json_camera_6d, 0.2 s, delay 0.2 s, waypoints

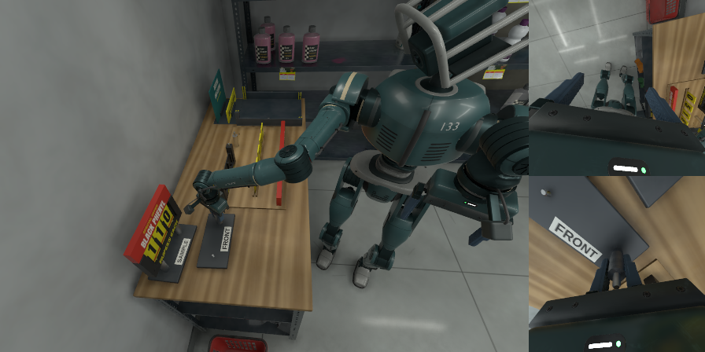R -178 153 936, 6 65 76, -80 -42 42, 24. L 341 97 477, 5 65 76, -87 -35 36, 110. Base. Camera 863, -5 -65 -76
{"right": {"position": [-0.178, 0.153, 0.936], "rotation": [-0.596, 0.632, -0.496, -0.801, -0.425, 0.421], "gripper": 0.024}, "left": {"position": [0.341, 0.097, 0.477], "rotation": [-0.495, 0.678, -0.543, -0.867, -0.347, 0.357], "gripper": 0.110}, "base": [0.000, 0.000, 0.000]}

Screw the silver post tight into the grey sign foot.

{"right": {"position": [-0.177, 0.153, 0.935], "rotation": [-0.920, 0.329, -0.214, -0.388, -0.687, 0.614], "gripper": 0.000}, "left": {"position": [0.341, 0.097, 0.477], "rotation": [-0.495, 0.678, -0.543, -0.867, -0.347, 0.357], "gripper": 0.110}, "base": [0.000, 0.000, 0.000]}
